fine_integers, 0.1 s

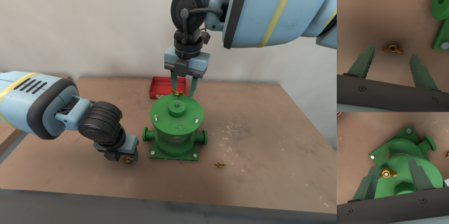R 512 -23 218, 1 0 -100, -38 -93 0, 52. L 342 165 47, -1 0 -100, -6 -100 0, 62. Base. Camera 192 5 483, 64 4 -77, 6 -100 0
51199,-2347,21804,-30808,6066,-97,5198,34248,16530,4685,-31366,969,83,6189,0,0,0

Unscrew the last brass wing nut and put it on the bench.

51561,-1723,21704,-30781,6201,-97,5190,34234,16538,4690,-31372,951,83,6189,-13,-8,-2
